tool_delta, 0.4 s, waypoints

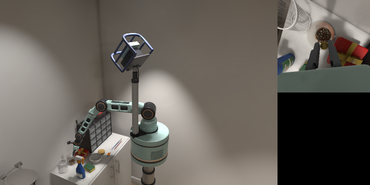R -628 1217 1476, -38 92 -8, -24 -1 97, 21. Camera 2107, 0 36 93, 100 0 0

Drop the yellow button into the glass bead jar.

R519495505501500500496
